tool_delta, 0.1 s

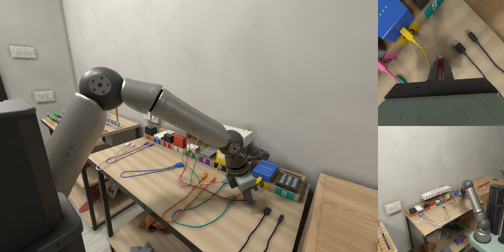R 207 408 472, 37 93 5, 15 0 -99, 12. Base. Camera 423, 1 31 95, 100 -2 0

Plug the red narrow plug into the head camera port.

R499502502499500500488 B500500500
